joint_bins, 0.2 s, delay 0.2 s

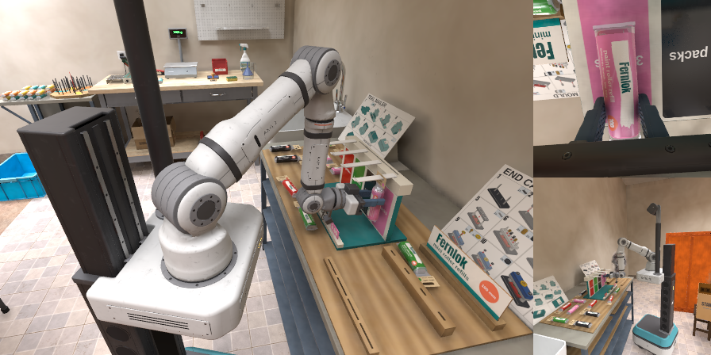R joints -52 56 126 32 -86 2, 495 375 970, 93 35 -10, -35 94 1, 36. Torso joints 606. Base. Camera 289 -429 1491, -15 85 -51, 98 18 -1

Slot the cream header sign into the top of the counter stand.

128 128 128 128 128 128 126 128 128 128 128
